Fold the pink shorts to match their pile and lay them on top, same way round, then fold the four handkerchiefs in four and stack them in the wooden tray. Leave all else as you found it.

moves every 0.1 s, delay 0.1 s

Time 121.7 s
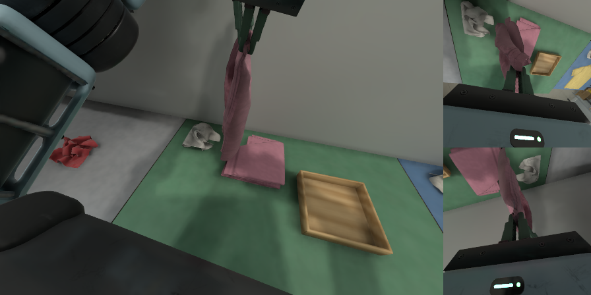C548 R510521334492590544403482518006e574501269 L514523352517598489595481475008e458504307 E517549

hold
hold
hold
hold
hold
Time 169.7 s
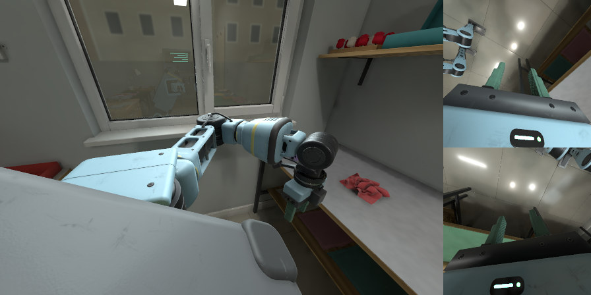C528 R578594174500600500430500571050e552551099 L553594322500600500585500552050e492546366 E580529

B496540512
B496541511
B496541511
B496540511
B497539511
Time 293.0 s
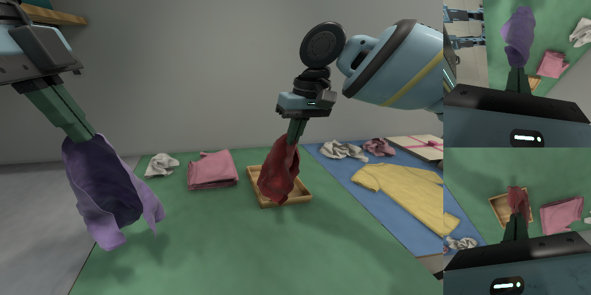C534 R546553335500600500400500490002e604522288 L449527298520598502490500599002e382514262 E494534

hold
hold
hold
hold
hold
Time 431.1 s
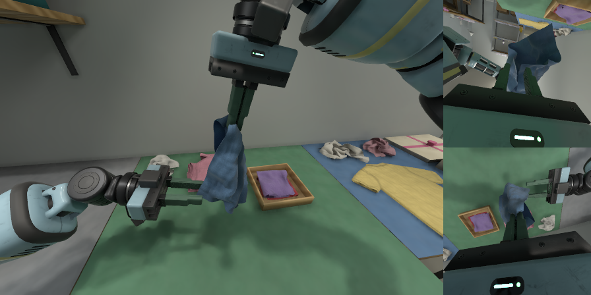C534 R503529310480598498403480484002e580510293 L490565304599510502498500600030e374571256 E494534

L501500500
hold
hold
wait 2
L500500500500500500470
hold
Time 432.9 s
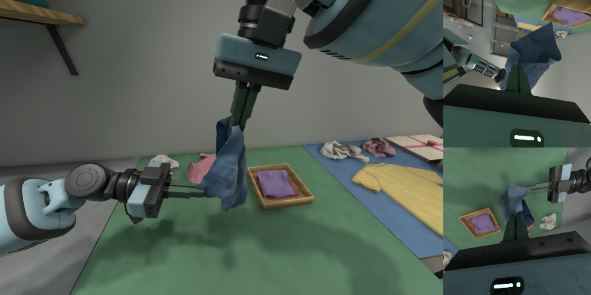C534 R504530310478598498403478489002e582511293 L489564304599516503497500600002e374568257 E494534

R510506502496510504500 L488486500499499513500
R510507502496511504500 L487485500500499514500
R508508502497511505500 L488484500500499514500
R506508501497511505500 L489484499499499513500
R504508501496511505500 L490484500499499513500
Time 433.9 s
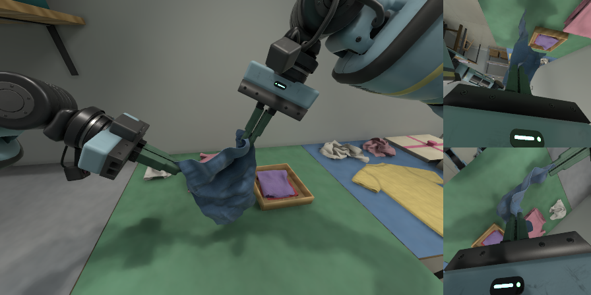C534 R509538312459591494413463532002e597520291 L478546304579561505494500600002e373536259 E494534

R497511501494511507500 L494483501499500513500
R496511501494511506500 L494483501499499513500
R496511501494510506500 L494484501499499513500
R496510500494510507500 L494485501499499513500
R496509500494509508500 L495486501499499512500
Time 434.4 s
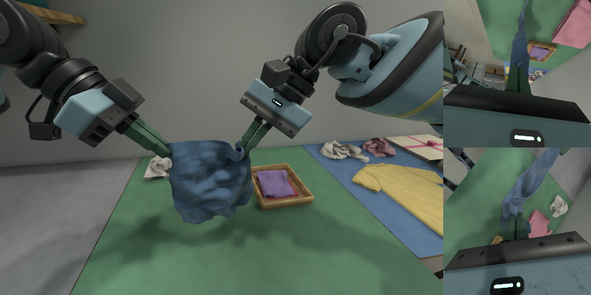C534 R507544312447584493426458552002e603526290 L475537304561579504493500600002e379523263 E494534

R494509500493508508500 L495487500499499511500
R492508500493508508500 L495489501499499510500e512480501
R489508500493508509500 L495489501499499510500
R488507499493507509500 L496489501499499510500
R487507499492507509500 L496491501499499510500
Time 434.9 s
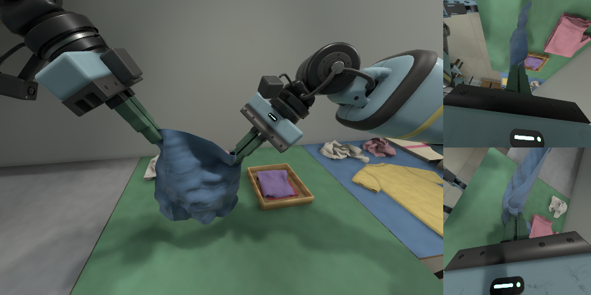C534 R503548312433574492442455568002e607533289 L472530305544590504491501600002e386512264 E494534

R487506500493507508500 L496492501500499509500
R487506500494506507500 L497493501500499508500
R489504499495504506500 L497495501499499506500
R492503499496503505500 L498496501499499504500
L499498500500500503500
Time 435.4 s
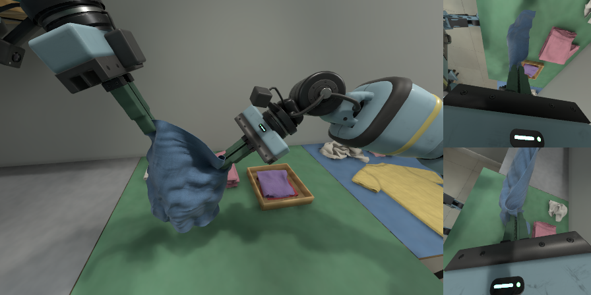C534 R497551312423563491456457579002e608539289 L471527305531595503489500599002e393506266 E494534

R499501500
L500500500500500500500
hold
hold
hold
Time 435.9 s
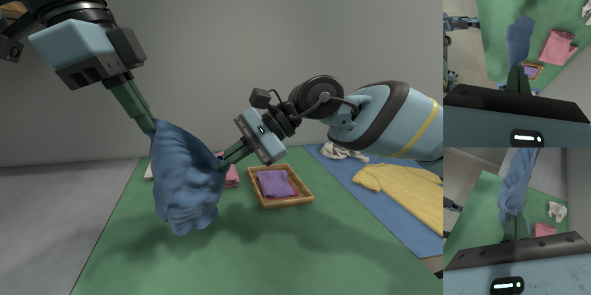C534 R496551312422562491457457580002e608540289 L471526305529596503489500599002e394505266 E494534

hold
hold
hold
hold
hold
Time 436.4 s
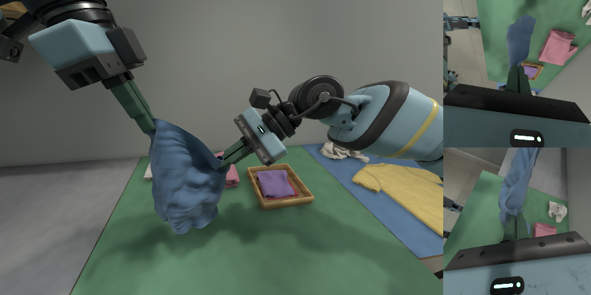C534 R496551312422562491457457580002e608540289 L471526305529596503489500599002e394505266 E494534

R500500500500501500524
hold
R500500500500500500500
hold
hold
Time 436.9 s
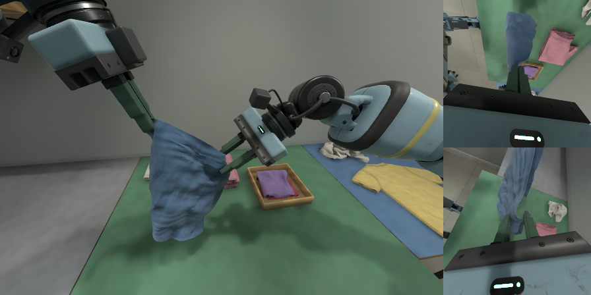C534 R496551312422562492458457580026e608540289 L471526305529596503489500599002e394505266 E494534

hold
hold
hold
hold
hold
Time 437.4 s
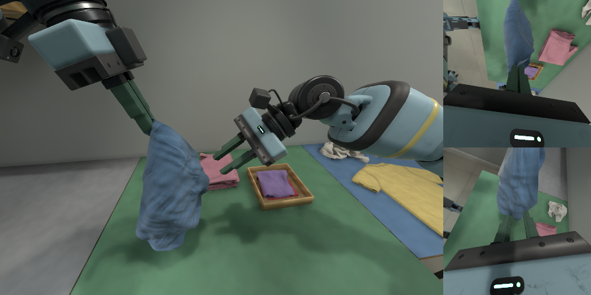C534 R496551312422562491457457580026e608540289 L471526305529596503489500599002e394505266 E494534

hold
hold
R504501500498501502500
R508502501495502504500
R511503501493504506500
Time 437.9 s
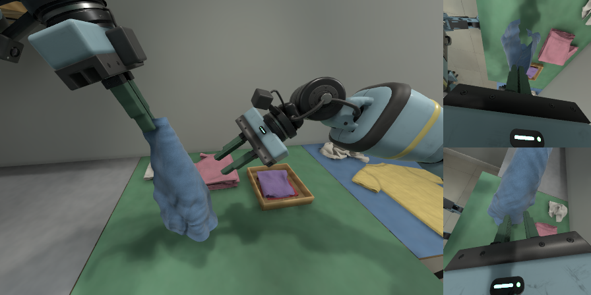C534 R497552312421560491459458581026e609541289 L471526305529596503489500599002e394505266 E494534

R512505502492505508500
R513507502491505509500
R514509502490505509500
R513511501489505510500
R511513501489505510506
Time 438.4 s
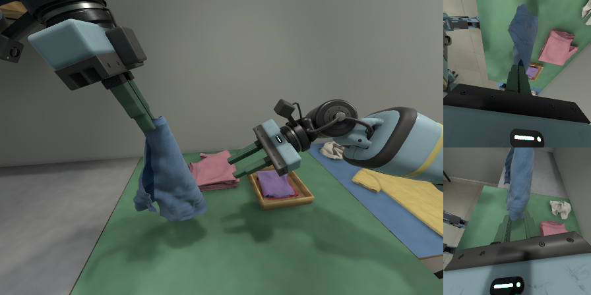C534 R504555313412546490473468591026e617549282 L471526305529596503489500599002e394505266 E494534

R510514502489505509500e511515487
R510515502488504508500
R509519501488504508500
R508522501488503508500
R507522501489503507500
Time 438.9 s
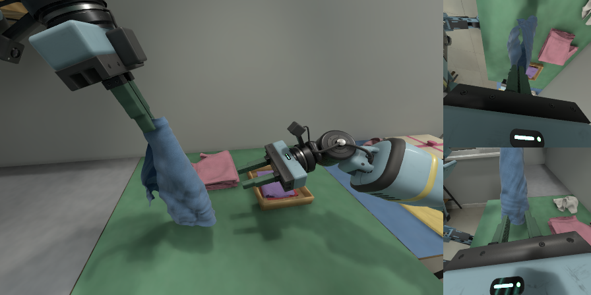C534 R510564314405528489484485598032e623559275 L471527305529596503489500599002e394505266 E494534

R505521502490503506500
R503517501492502505500
R502514501493501504500
R501508501
hold
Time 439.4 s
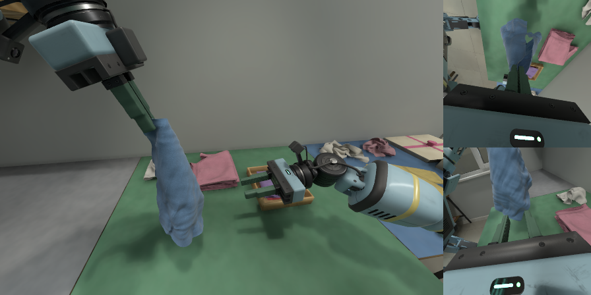C534 R512574315402517489489500599032e625568271 L471527305529596503489500599002e394505266 E494534

hold
R500500499500500500500
hold
hold
hold
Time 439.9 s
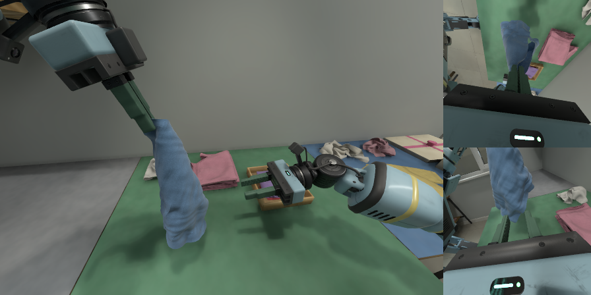C534 R512574315402517489489500599032e625568270 L471527305529596503489500599002e394505266 E494534

hold
hold
hold
hold
hold
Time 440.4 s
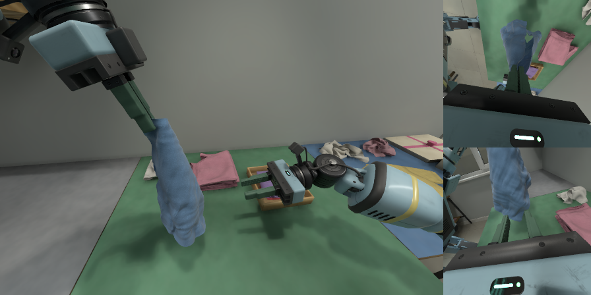C534 R512574315402517489489500599032e625568270 L471527305529596503489500599002e394505266 E494534

hold
hold
hold
hold
hold
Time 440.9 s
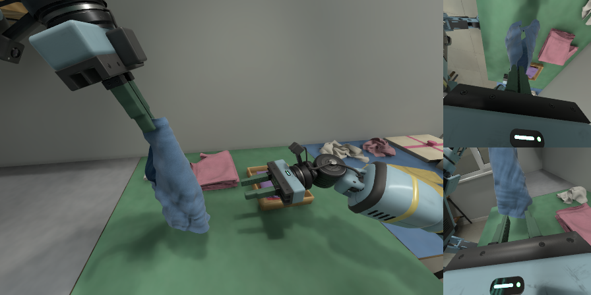C534 R512574315402517489489500599032e625568270 L471527305529596503489500599002e394505266 E494534

hold
hold
hold
hold
hold
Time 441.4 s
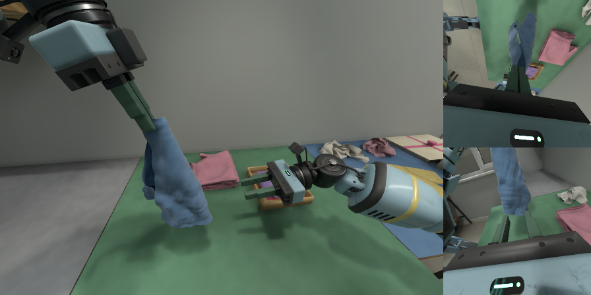C534 R512574315402517489489500599032e625568270 L471527305529596503489500599002e394505266 E494534

hold
hold
hold
hold
hold
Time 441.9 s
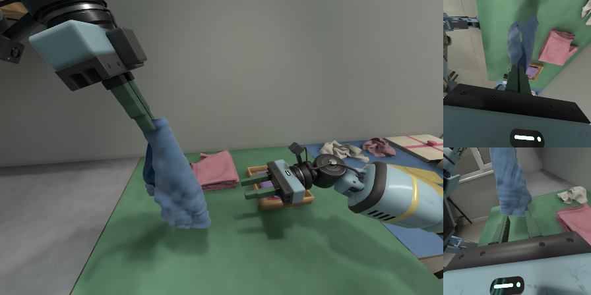C534 R512574315402517489489500599032e625568270 L471527305529596503489500599002e394505266 E494534

hold
hold
hold
hold
hold
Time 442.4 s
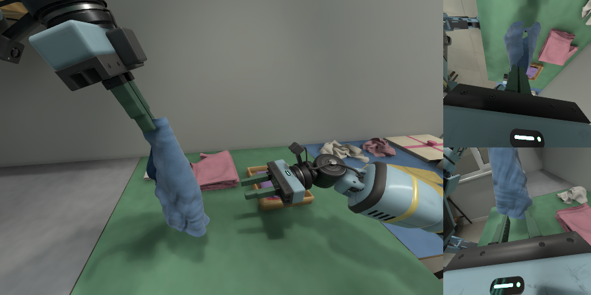C534 R512574315402517489489500599032e625568270 L471527305529596503489500599002e394505266 E494534

hold
hold
hold
hold
hold
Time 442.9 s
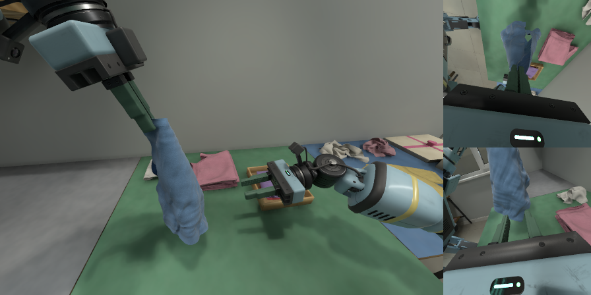C534 R512574315402517489489500599032e625568270 L471527305529596503489500599002e394505266 E494534

hold
hold
hold
hold
hold
L500500501499496500500
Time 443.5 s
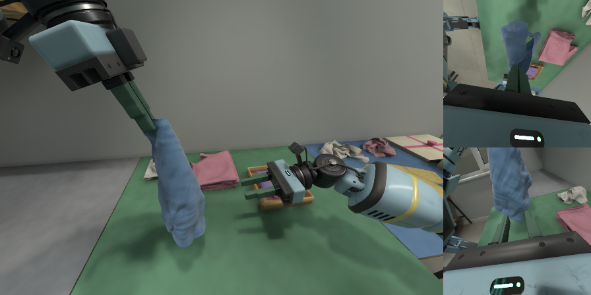C534 R512574315402517489489500599032e625568270 L471527305529596503489500599002e394505266 E494534

L500500501498492500500
L500500502497488500500
L500500502496486500500
L499500503495484500500e502494497
L499500503495483500500
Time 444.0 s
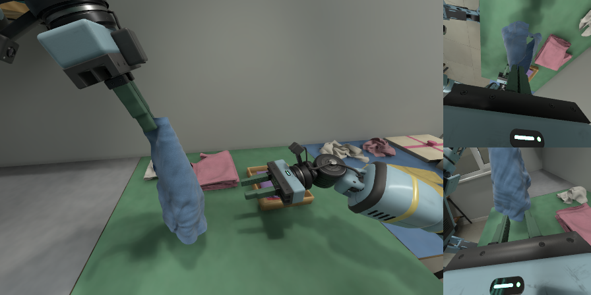C534 R512574315402517489489500599032e625568270 L471527306529596504473504596002e394504266 E494534

L500500503495482500500e503501503
L500500503495482501500
L499500504495482501500
L500500503495482500500
L500500503495482500500
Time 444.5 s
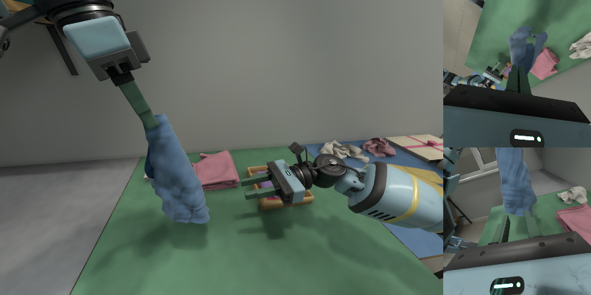C534 R512574315402517489489500599032e625568270 L470527308526596504443513581002e396503266 E494534

L500500503495482500500
L500500504495483500500
L499500504495483500500e503500502
L499500503495482501500e503503504
L500500503496482501500
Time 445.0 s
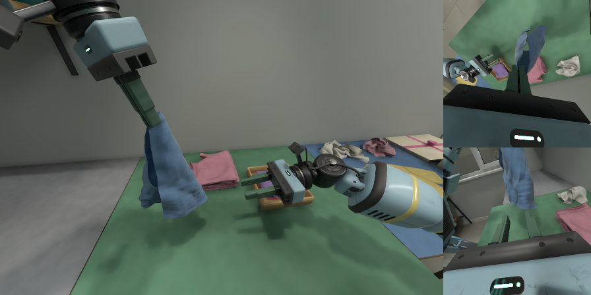C534 R512574315402517489489500599032e625568270 L470527310525597503420519556002e397502266 E494534

L500500504496482501500
L500499504496482501500
L500500504496482501500
L500500504496482500500
L500500504496482500500
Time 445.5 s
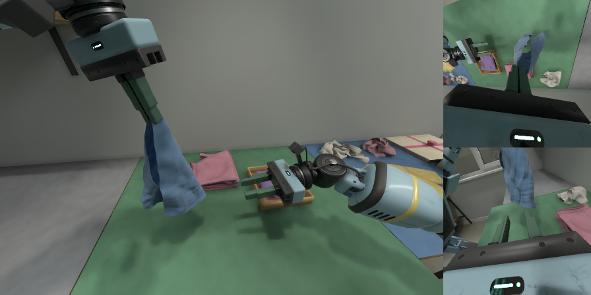C534 R512574315402517489489500599032e625568270 L470526312522597503405521525002e399501267 E494534

L500500504497482501500
L501500504497482501500e505501504
L501500504496482501500
L500500504496482501500
L500500504496482501500
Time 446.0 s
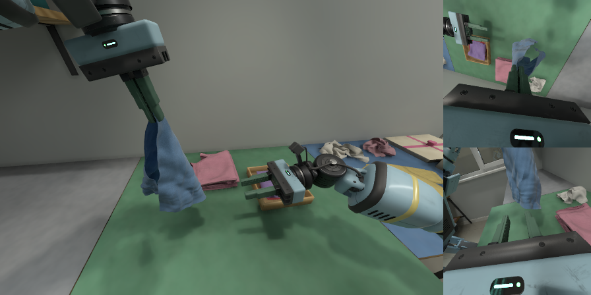C534 R512574315402517489489500599032e625568270 L470526314520598503403520490002e402500267 E494534

L501500504496482501500
L501500504496482501500
L501500504497482501500
L501500504497482501500
L500500505497482501500e506493498
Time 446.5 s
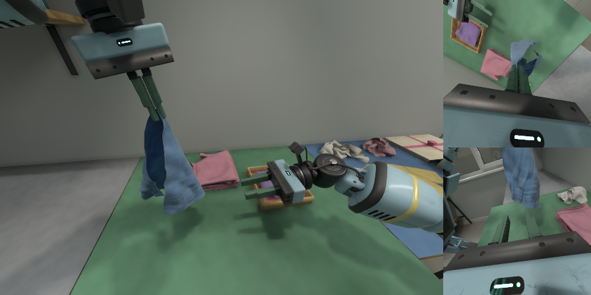C534 R512574315402517489489500599032e625568270 L471526316517599502412516456002e405498268 E494534

L500500505497482501500e506494499
L500500505498482501500e505500503
L500500505498482502500e505504505
L500500505498482502500e506501503
L501501504497482501500e506497501
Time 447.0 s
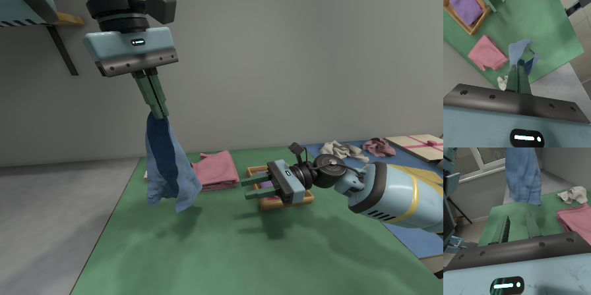C534 R512574315402517489489500599032e625568270 L471527319514599503431511428002e408497269 E494534

L501501504497481501500
L500500504498481501500
L500500505498482502500
L500500505498482502500
L501500504498482502500
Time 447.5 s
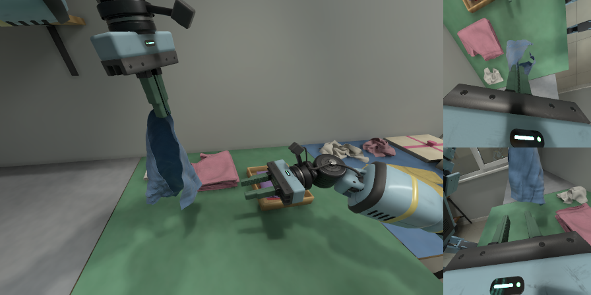C534 R512574315402517489489500599032e625568270 L471527321510599502460506409002e412496269 E494534

L501501504498482501500
L501501504498482501500
L500500504498482501500e508495498
L501500504499482502500
L501500504500481502500
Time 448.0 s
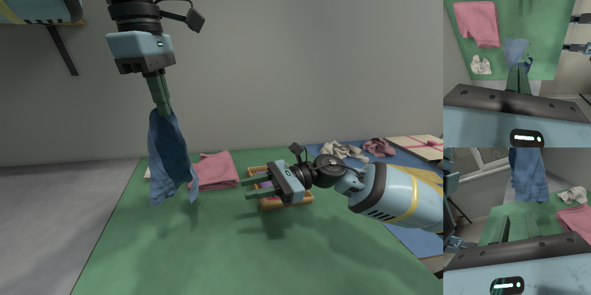C534 R512574315402517489489500599032e625568270 L471527323507600501493501400002e416494269 E494534

L501500504500481502500
L501501504499483501500
L501501503499490501500
hold
L500500500
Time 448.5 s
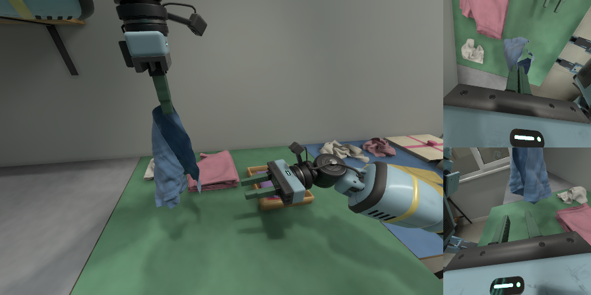C534 R512574315402517489489500599032e625568270 L472527325504600501523500403002e419492269 E494534

hold
hold
hold
hold
hold
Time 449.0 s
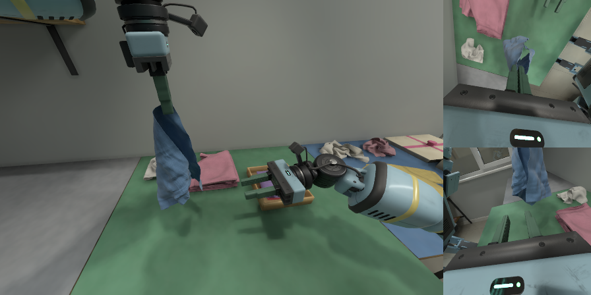C534 R512574315402517489489500599032e625568270 L472527325504600501523500403002e420492269 E494534

hold
hold
L501500501500492500500
L501500503499484501500
L502501504499481502500e510496499
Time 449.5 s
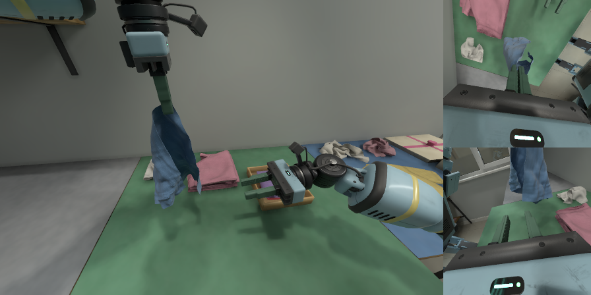C534 R512574315402517489489500599032e625568270 L472527326504600501527500404002e420492269 E494534

L502501504499481502500e510496499
L502500504500483501500e508497499
L502500503500485501500
L501500502500488501500
L501500502499491501500
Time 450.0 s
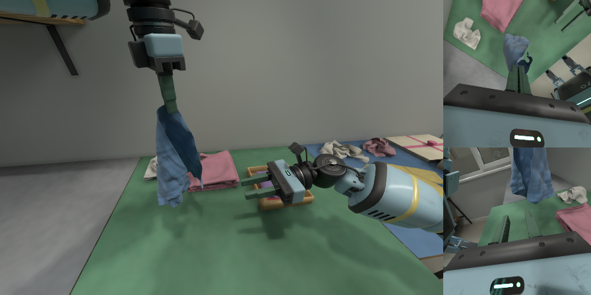C534 R512574315402517489489500599032e625568270 L473528328501600500557500418002e425491269 E494534

L500501501
hold
hold
hold
L500500500500499500500
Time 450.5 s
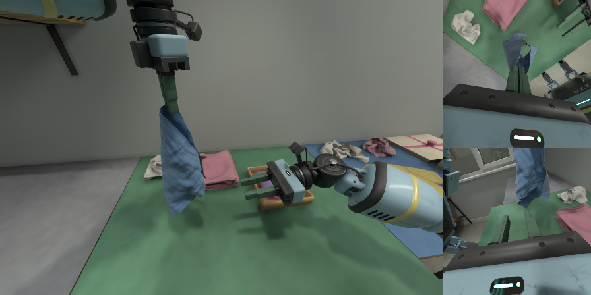C534 R512574315402517489489500599032e625568270 L473528328500600500563500423002e426491269 E494534

hold
hold
hold
hold
hold
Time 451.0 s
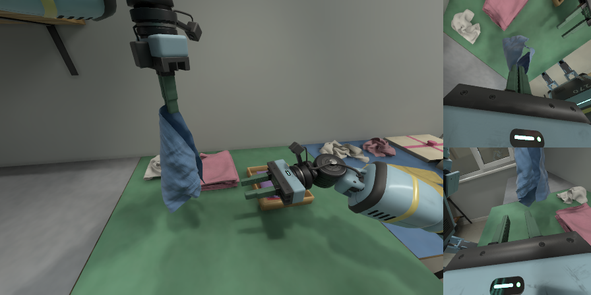C534 R512574315402517489489500599032e625568270 L473528328500600500564500423002e426491269 E494534

hold
hold
hold
hold
hold
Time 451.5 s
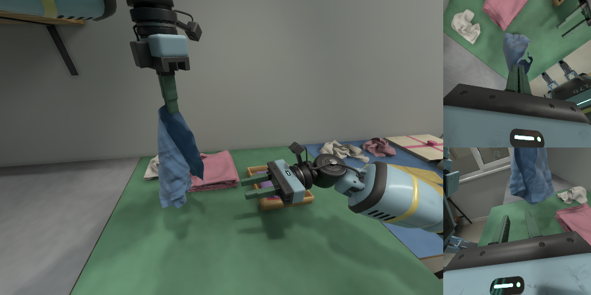C534 R512574315402517489489500599032e625568270 L473528328500600500564500423002e426491269 E494534

hold
hold
hold
hold
hold
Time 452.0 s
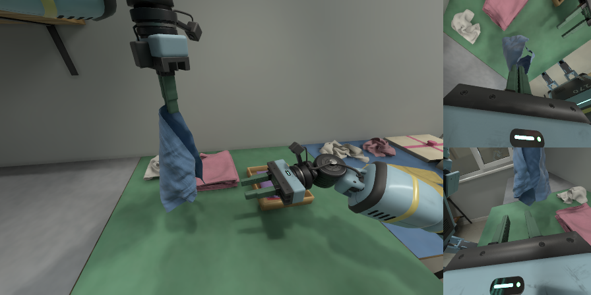C534 R512574315402517489489500599032e625568270 L473528328500600500564500423002e426491269 E494534

hold
hold
hold
hold
hold
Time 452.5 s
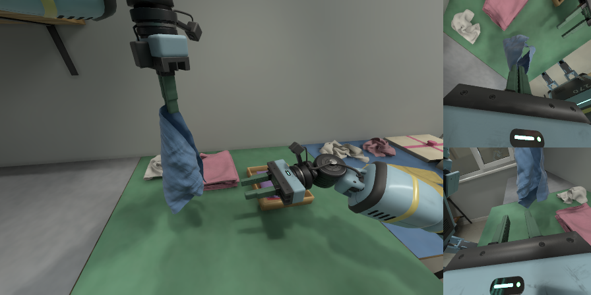C534 R512574315402517489489500599032e625568270 L473528328500600500564500423002e426491269 E494534

hold
hold
hold
hold
hold
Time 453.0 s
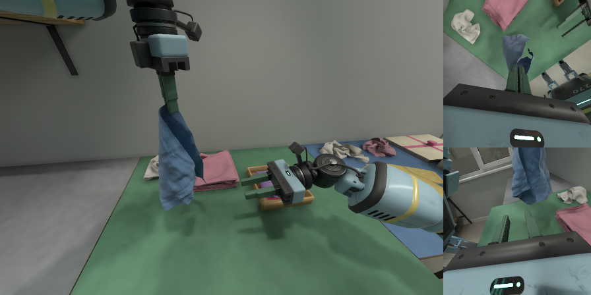C534 R512574315402517489489500599032e625568270 L473528328500600500564500423002e426491269 E494534

hold
hold
hold
hold
hold
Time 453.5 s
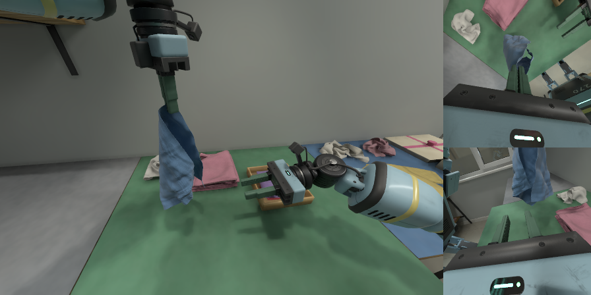C534 R512574315402517489489500599032e625568270 L473528328500600500564500423002e426491269 E494534

hold
hold
hold
hold
hold
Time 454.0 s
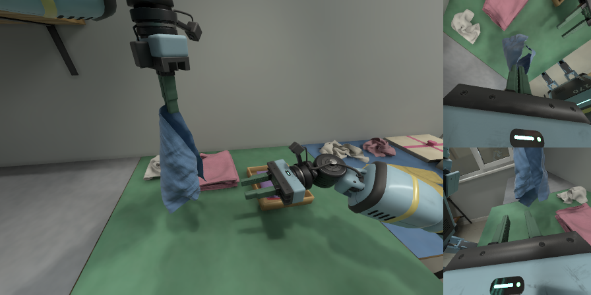C534 R512574315402517489489500599032e625568270 L473528328500600500564500423002e426491269 E494534

hold
hold
hold
hold
hold
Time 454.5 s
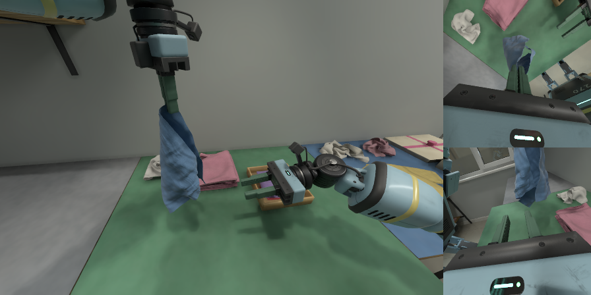C534 R512574315402517489489500599032e625568270 L473528328500600500564500423002e426491269 E494534

hold
hold
hold
hold
hold
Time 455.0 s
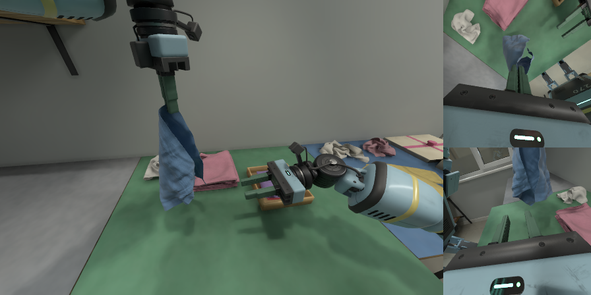C534 R512574315402517489489500599032e625568270 L473528328500600500564500423002e426491269 E494534

hold
hold
hold
hold
hold
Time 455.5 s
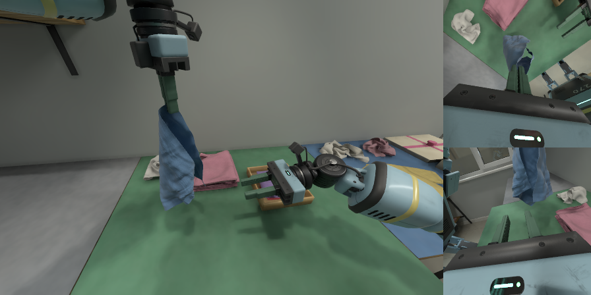C534 R512574315402517489489500599032e625568270 L473528328500600500564500423002e426491269 E494534

hold
hold
hold
hold
hold
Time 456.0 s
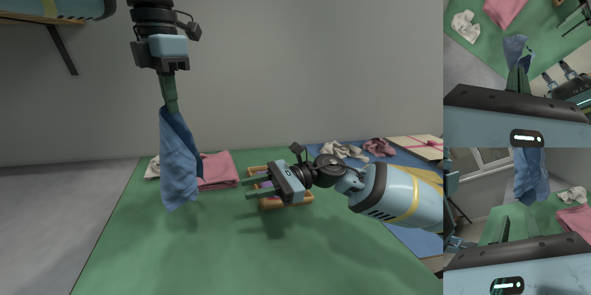C534 R512574315402517489489500599032e625568270 L473528328500600500564500423002e426491269 E494534

hold
hold
hold
hold
hold
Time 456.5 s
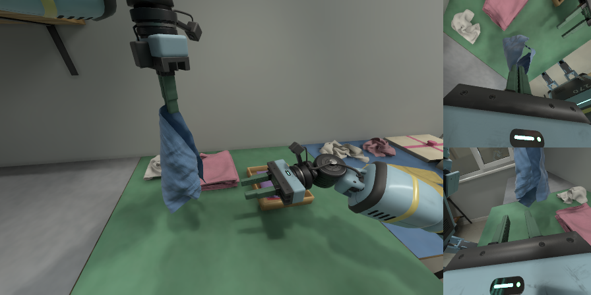C534 R512574315402517489489500599032e625568270 L473528328500600500564500423002e426491269 E494534

hold
hold
hold
hold
hold
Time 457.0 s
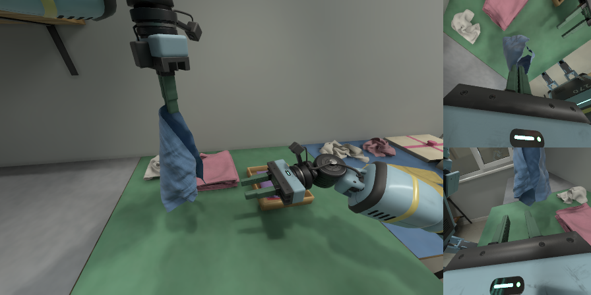C534 R512574315402517489489500599032e625568270 L473528328500600500564500423002e426491269 E494534

hold
hold
hold
hold
hold
